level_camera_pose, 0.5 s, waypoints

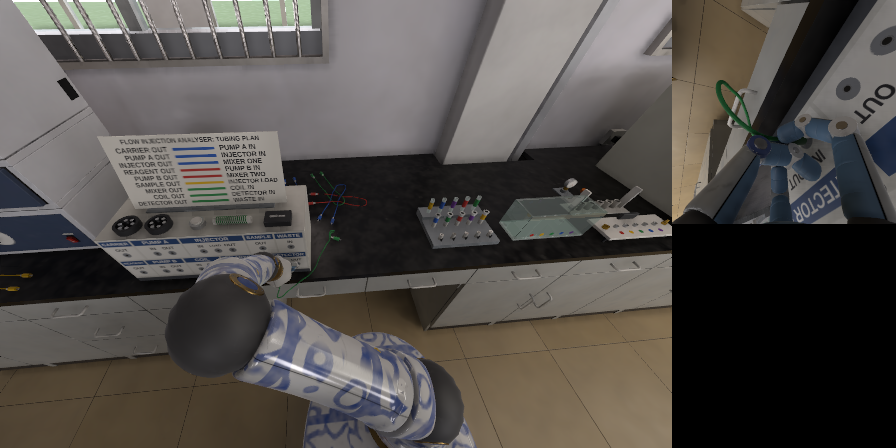R -178 704 427, -1 88 47, -3 -47 88, 14, tips 0 28 103, 8 -3 125, -8 -3 125. Base. Head -5 47. Camera 749, 0 73 68, 100 0 0
R456676357499588547497453588014t500500500i500500500m500500500 B500500500 E500500

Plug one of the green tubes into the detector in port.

R456676361499588547497453588013i484502490m516502490
